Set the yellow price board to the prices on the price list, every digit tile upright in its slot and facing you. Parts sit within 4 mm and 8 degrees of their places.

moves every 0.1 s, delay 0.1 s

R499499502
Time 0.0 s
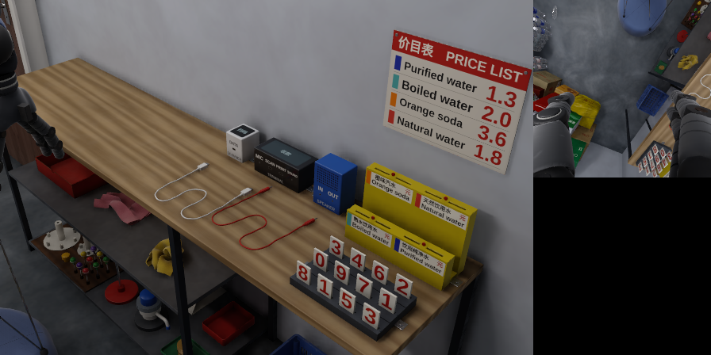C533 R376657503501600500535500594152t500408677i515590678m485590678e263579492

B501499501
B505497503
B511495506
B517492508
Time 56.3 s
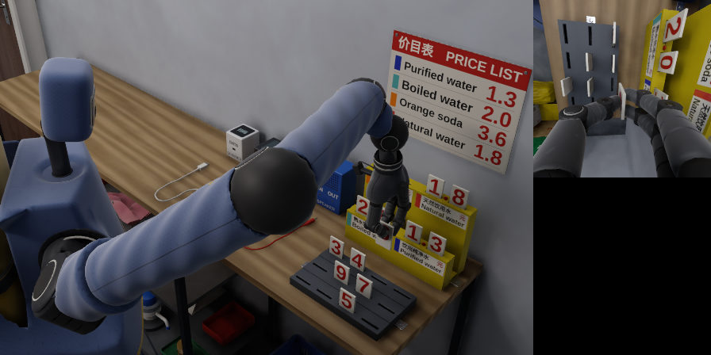C533 R565708525510599509570486570000t500489676i515510678m485510677e497613423

R511465544e503485549
R511467546e504487552
R512470547500500501500e504490554
R515473548500500501500e502491558
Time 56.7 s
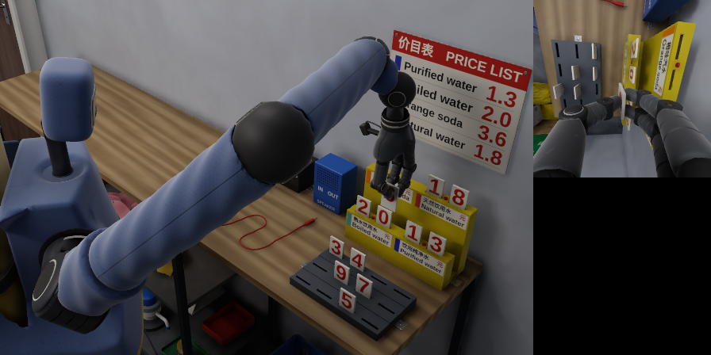C533 R570693542508599508571488570000t500489676i515510678m485510677e497606443

R520480546e497490563
R524486543e498494562
R523493534500501500500
R519501523
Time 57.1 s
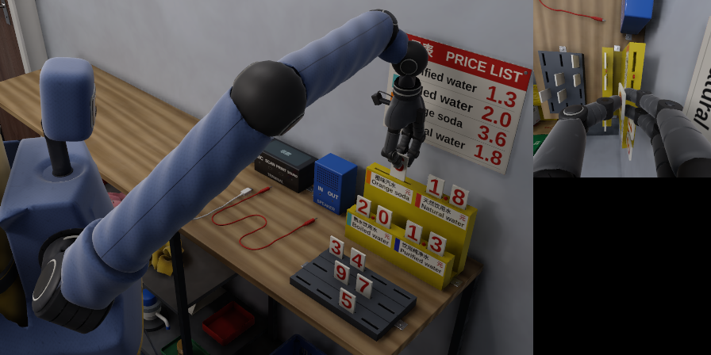C533 R580685562506600508571490570000t500489676i515510678m485510677e496602474

R511505510
R503505503
R499503500
R498502501
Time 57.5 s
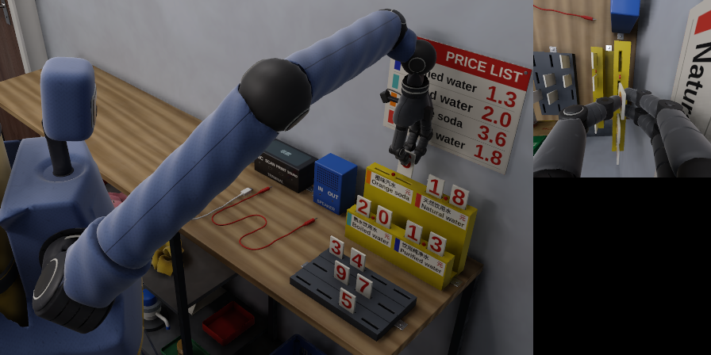C533 R583688565506599508571490569000t500489676i515510678m485510677e498604477

hold
R499500502
R499499501
hold
hold
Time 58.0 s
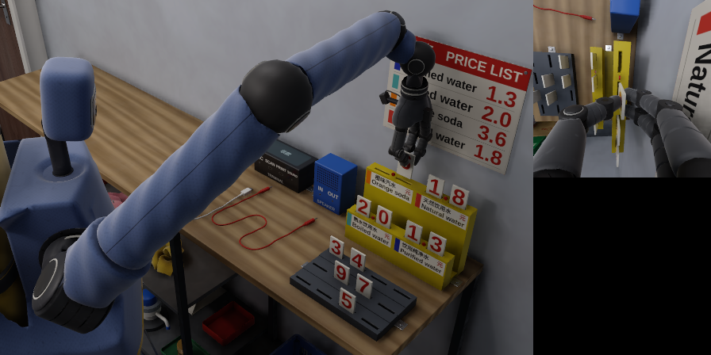C533 R583688565507599508571490569000t500489676i515510678m485510677e499604477

R498503501500499498500
R498507501
R498509500
R499507501500500499500
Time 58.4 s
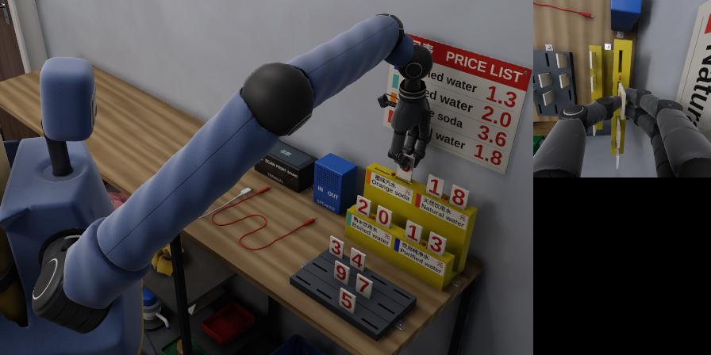C533 R583691565508599508571488570000t500489676i515510678m485510677e499605475

R499507501
R499508501
R499510500
R499509500
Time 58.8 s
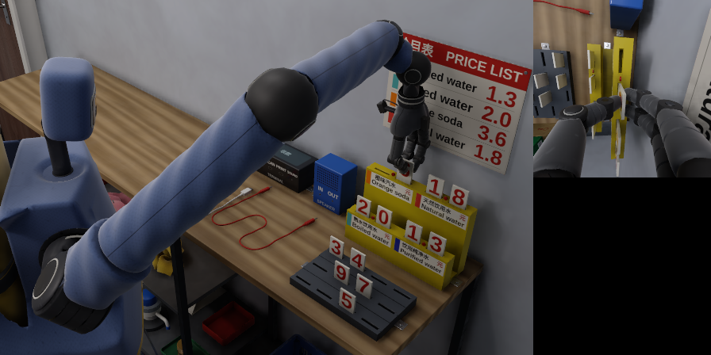C533 R583694565509599508571488570000t500489676i515510678m485510677e501606474

R499505501
hold
hold
Rt500518491i500485493m500485493
R498500501501500499500t500506497i500495498m500495498
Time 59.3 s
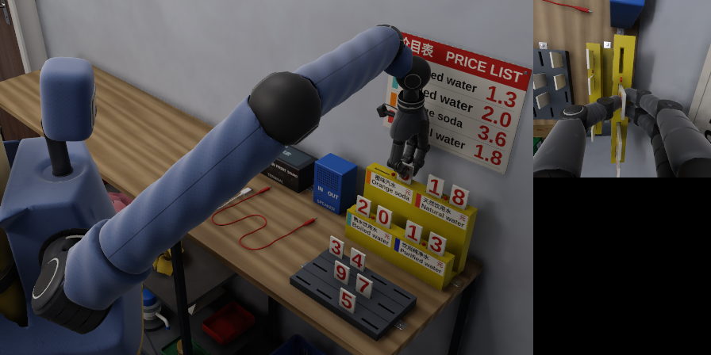C533 R583696565509599508571488570000t500489676i515510678m485510677e502607473

Rt500499500i500501500m500501500
R498499500501500499500t500498500i500502500m500502500e500500496
R499497501t500497500i500503500m500503500
R498493501t500496500i500504500m500504500
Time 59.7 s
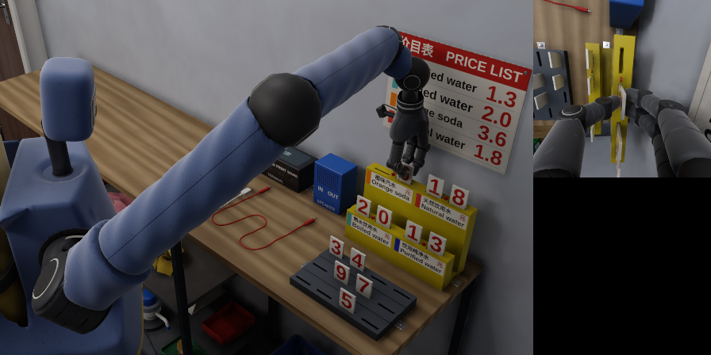C533 R583696565510599509570486570003t500486676i515512678m485512678e502607471

R499484501t500491500i500509500m500509500
R497474500
R487469496
R476473491
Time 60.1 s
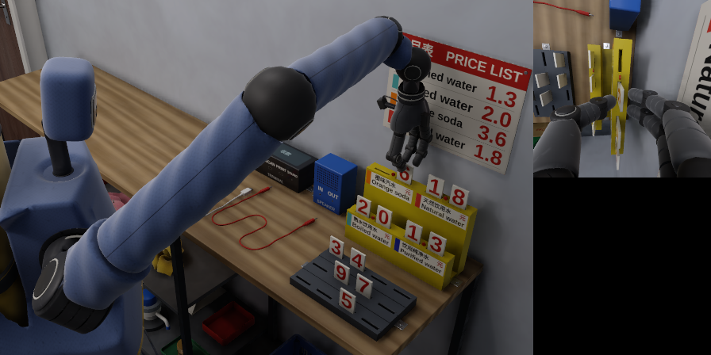C533 R583689564510599510571486570020t500478676i515520678m485520678e500605472

R466490484e488489471
R460508480t500500501e493495460
R457519478e497502457
R457522479e499506458
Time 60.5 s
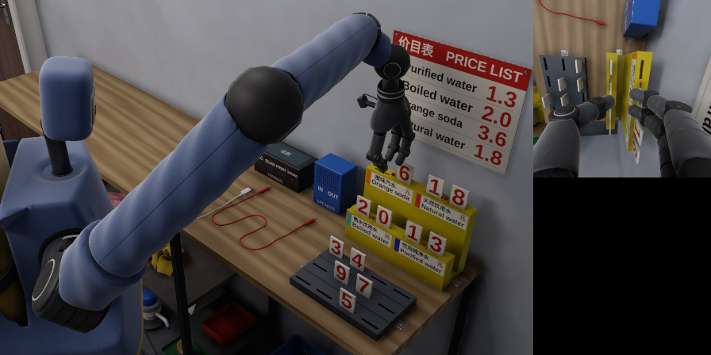C533 R566689556511599510570485570022t500477677i515521678m485521678e494600455

R458524480e501508462
R459527482e503509465
R462532483499500501500e505512469
R467537484e508515474
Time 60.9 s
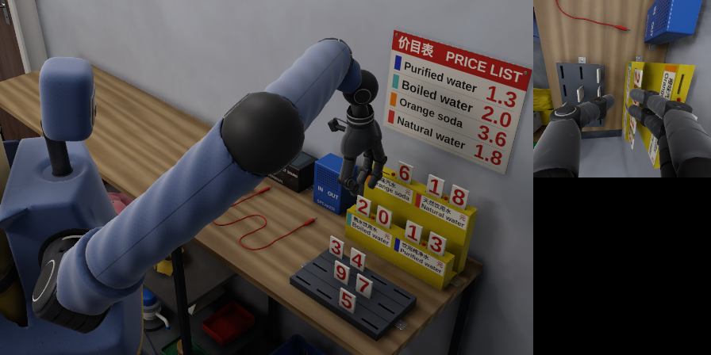C533 R551699549511599510570485569022t500477677i515521678m485521678e493602443

R474542488e512518480
R480545491e516520485
R487545495e518521492
R493541498500500501500e518520497
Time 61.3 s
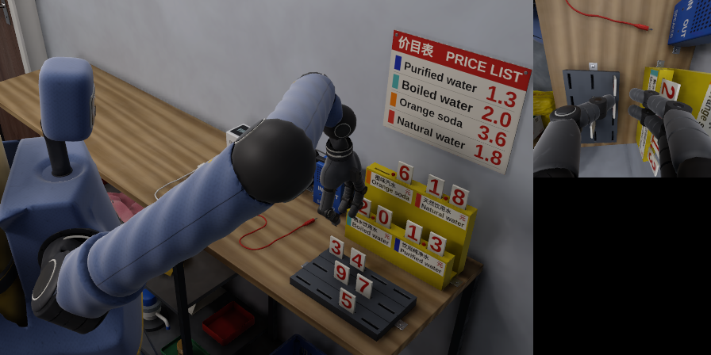C533 R542717544510599509571486569022t500477677i515521678m485521678e497608435

R497531500
R498520501
R499509500
R499502500
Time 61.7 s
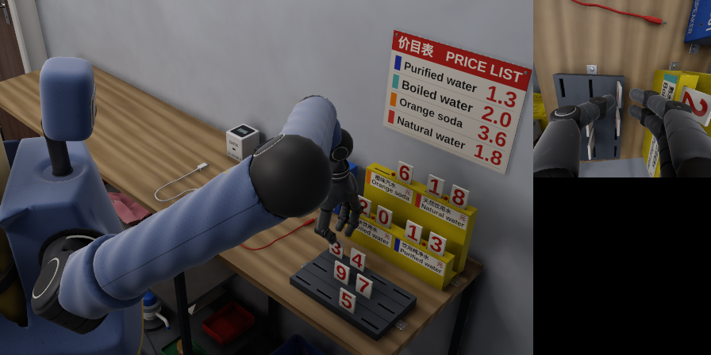C533 R541730543509599509571487569022t500477677i515521678m485521678e503614434

hold
hold
R499508500499499500500t500505500i500495500m500496500
R498517500
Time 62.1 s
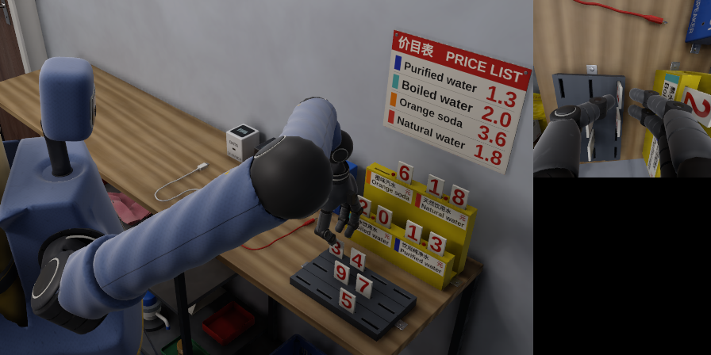C533 R541730543510599509571487570022t500477677i515521678m485521678e504615434

R499518500t500506500i500495500m500496500e508509501
R499512500t500506500i500495500m500496500e505506500
R498506500t500505500i500495500m500496500
R498502501t500505500i500495500m500496500
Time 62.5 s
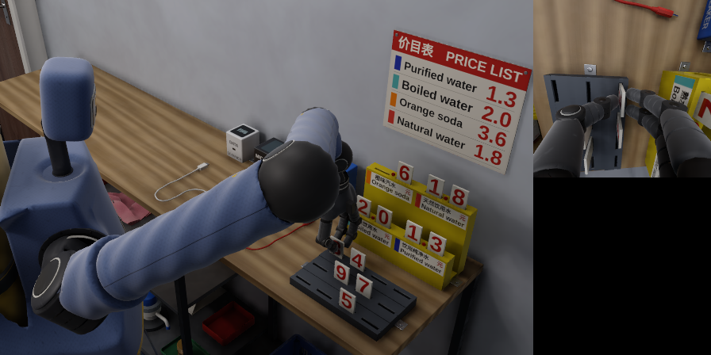C533 R541737543509599508570488570009t500485677i515515678m485516678e506618435

Rt500505500i500495500m500496500
Rt500503500i500495500m500496500
Rt500500499i500500499m500496500
Rt500506497i500495498m500497499
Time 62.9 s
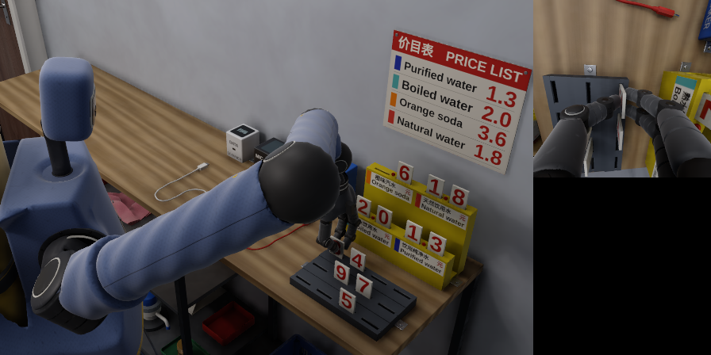C533 R541737543509599508570488570002t500487677i515512679m485513678e506618435

R499498501t500517492i500488494m500491495
R499495501t500526487i500481491m500484492
R499484501t500527485i500479490m500481491
R499472501t500526486
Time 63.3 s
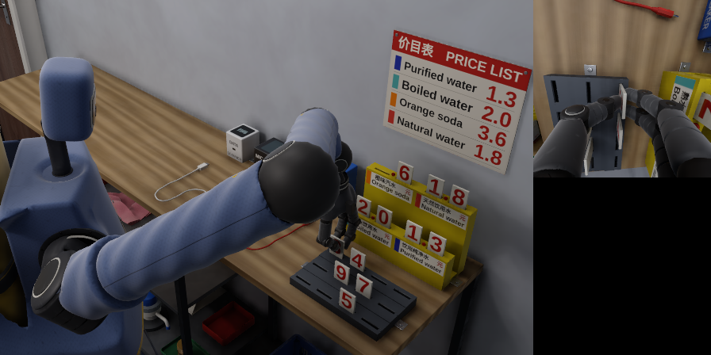C533 R541736543509599508570488570000t500490676i515511678m485512677e506618435

R499460501500500500500t500525486e484484497
R500452502e481480499
R504448507e482479505
R509449513e486480513
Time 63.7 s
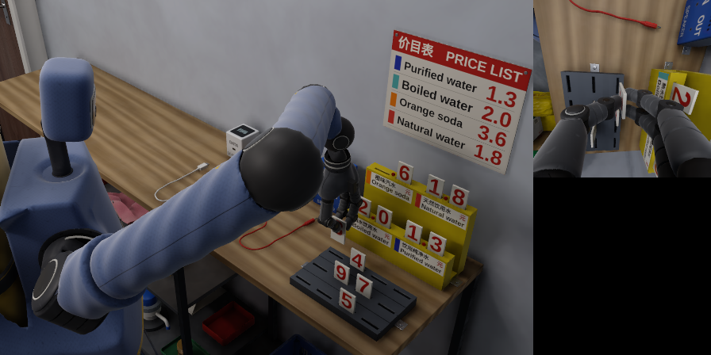C533 R541719543509599509570487570000t500490676i515511678m485512677e500611434

R516454521e490483524
R522459526500500501500e495486533
R526465531e499489540
R528469534500501500500e501491545
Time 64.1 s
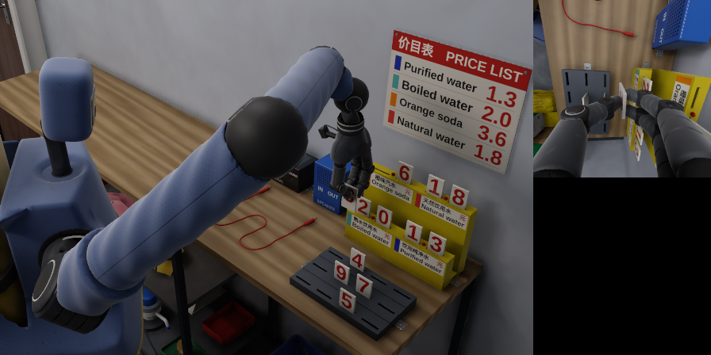C533 R549701552508599509570488570000t500490676i515511678m485512677e495603443

R529472535499501500500e501494549
R531473535e501496551
R531477535500500500500e502499551
R530482533e503502550
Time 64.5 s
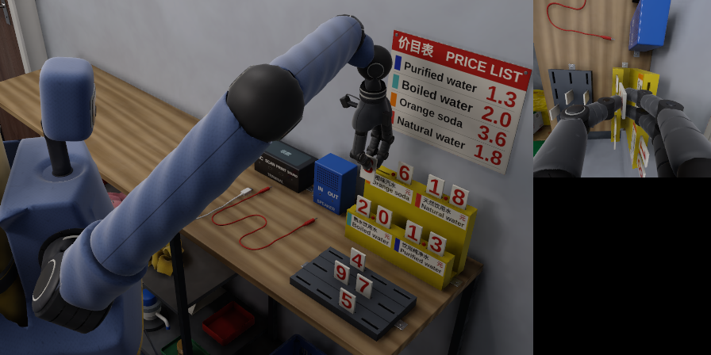C533 R562689566507599508571490570000t500490676i515511678m485512677e494600463

R525492527e505506542
R518500520
R509504511
R502504504
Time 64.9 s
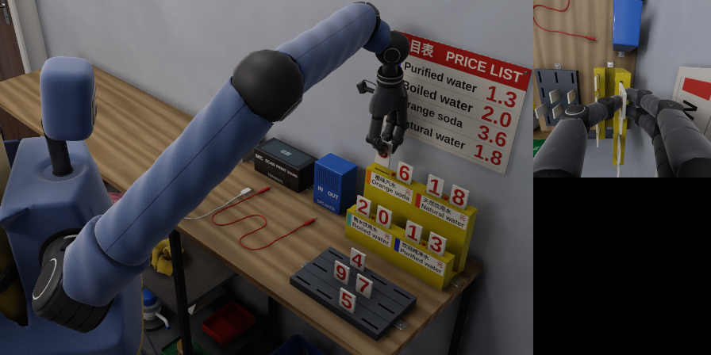C533 R572687576506600508571490570000t500490676i515511678m485512677e495601480

R498503500
R498502500
hold
R499501502
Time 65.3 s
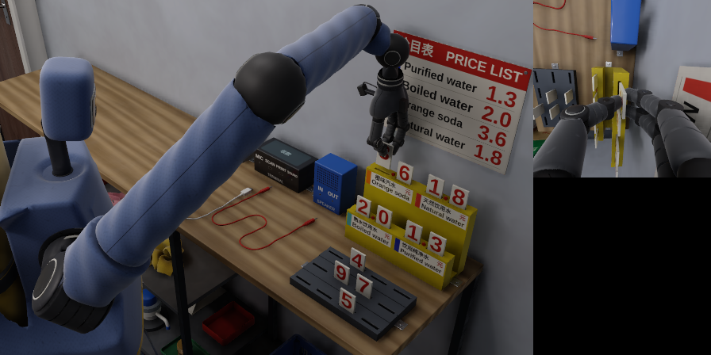C533 R572688576507599508571489570000t500490676i515511678m485512677e496602480

hold
hold
hold
R498502500500501499500
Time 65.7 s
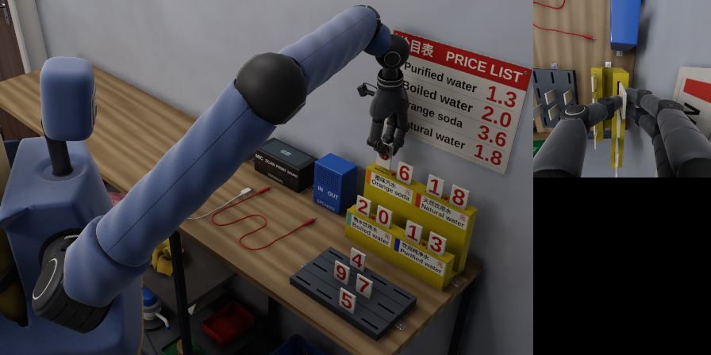C533 R572689576507599508571489570000t500490676i515511678m485512677e497602480

R497506500500502498500
R497508500
R498507500
R499507500
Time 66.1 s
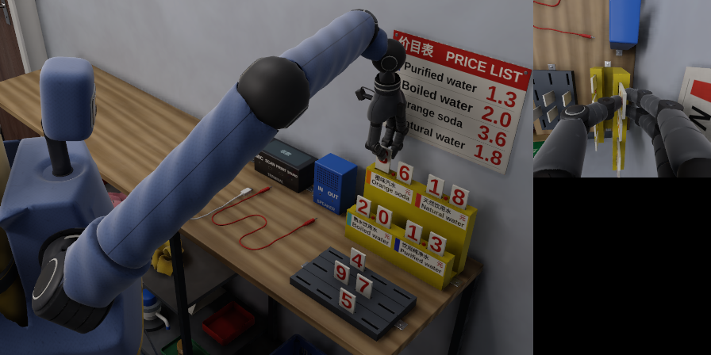C533 R572692576509599508572488569000t500490676i515511678m485512677e498604478

R499508501
R498511501
R499511501
hold
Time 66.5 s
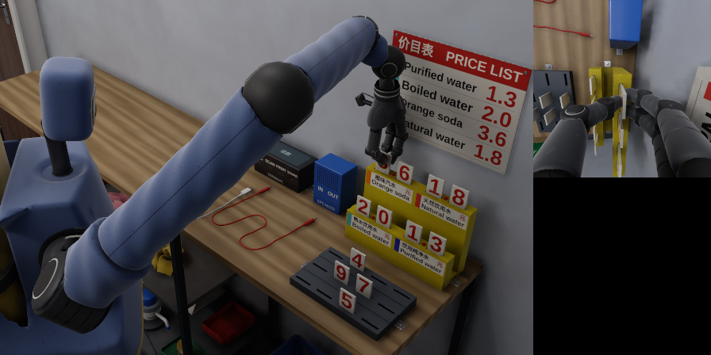C533 R572696576509599508572488568000t500490676i515511678m485512677e500605477

R498500501
hold
hold
R499500501501500499500t500512495i500489496m500490496
Rt500499500i500499500m500499500
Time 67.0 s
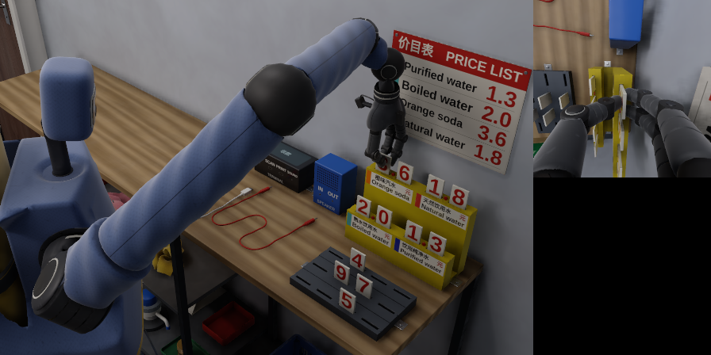C533 R572696576509599508572488568000t500490676i515511678m485512677e500606477

R498500501501500499500t500499500i500501500m500501500
R499500501t500498500i500503500m500503500
R499498501t500497500i500504500m500504500
R499493501t500491500i500508500m500508500e497497501
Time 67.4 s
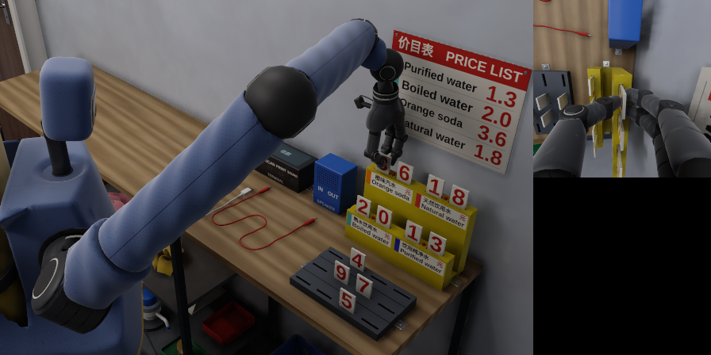C533 R572696576510599509572486568003t500488676i515513678m485514678e501606475

R498483501t500482500i500515500m500516500e493493503
R496474499t500479500i500520500m500520500e490491503
R488469492t500484500m500514500e486488494
R480468483i500509500e483485482
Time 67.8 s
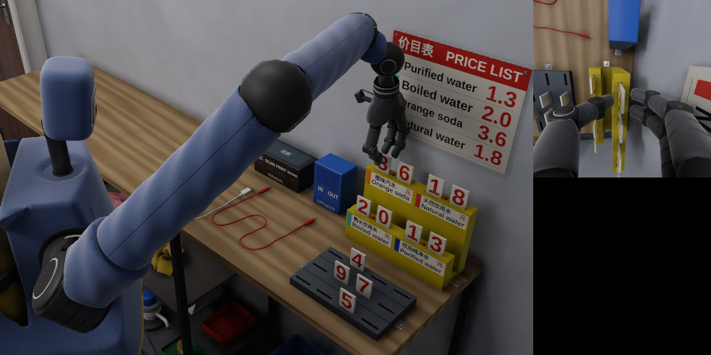C533 R571691576510599509572486568033t500471677i515526678m485528678e498603476

R471474473e484485469
R466482467500500500500e485488460
R463488465e486491456
R464491467e486494459
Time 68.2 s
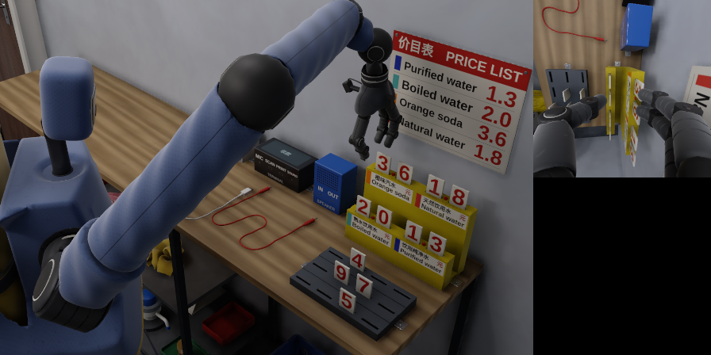C533 R561680565511599510572485568049t500463677i515535678m485535678e490596463

R466492470
R470493474
R477494480
R485496487
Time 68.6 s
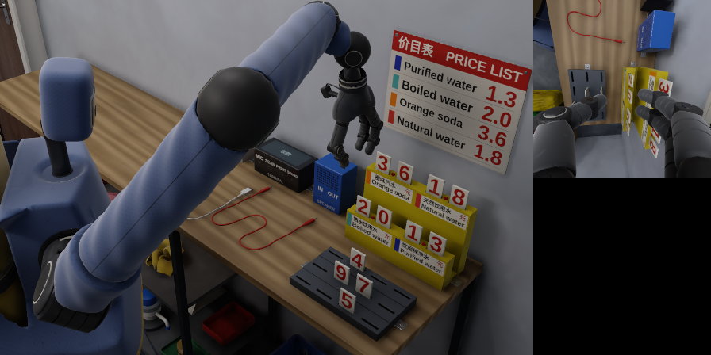C533 R547677552511599510572485568050t500463677i515535678m485535678e484594445

R492498495
hold
hold
hold
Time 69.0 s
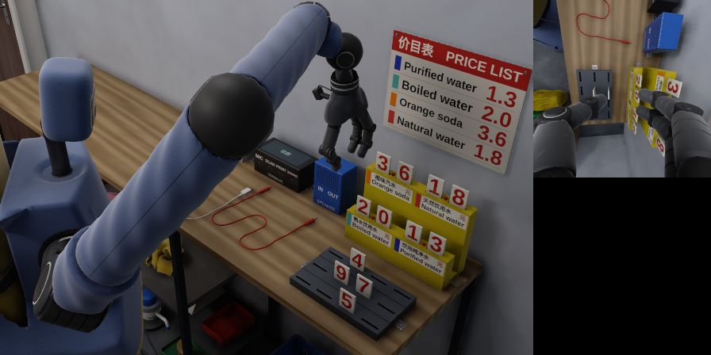C533 R543677548511599510572485568050t500463677i515535678m485535678e483594441

R499499500
hold
hold
hold
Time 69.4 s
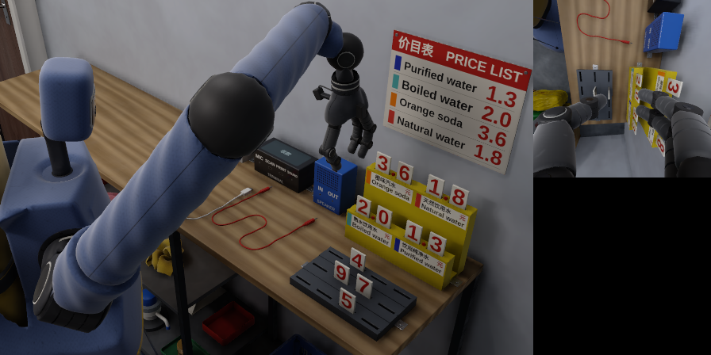C533 R543677548510599510572486568050t500463677i515535678m485535678e483594441

hold
hold
hold
hold
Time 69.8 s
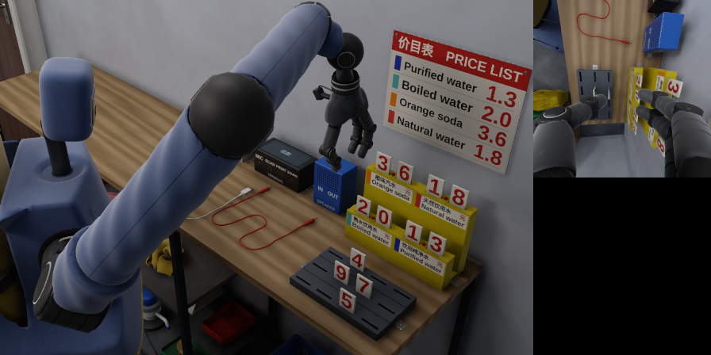C533 R543677548510599510572486568050t500463677i515535678m485535678e483594441

hold
hold
hold
hold
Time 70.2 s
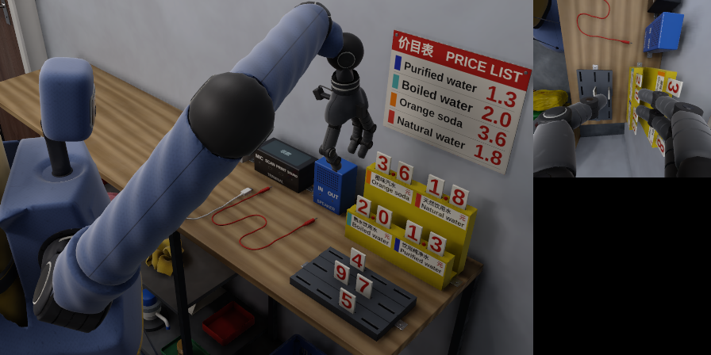C533 R543677548510599510572486568050t500463677i515535678m485535678e483594441

done
